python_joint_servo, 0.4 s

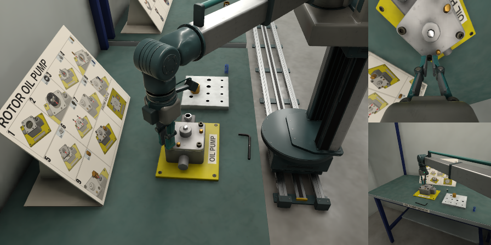R joints -55 93 265 265 1 -94 3, 617 810 946, -1 0 -100, -78 62 1, 11. Torso joints 627. Base. Camera 504 1326 1477, 10 -74 -67, -99 -10 -3
arm.servo_j([-0.957, 1.628, 0.265, 0.265, 0.015, -1.632, 0.056])
arm.gripper.move(0.011)
torso.move(0.627)
base.move(0.000, 0.000, 0.000)

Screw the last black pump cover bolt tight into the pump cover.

arm.servo_j([-0.952, 1.628, 0.264, 0.264, 0.014, -1.633, 1.027])
arm.gripper.move(0.000)
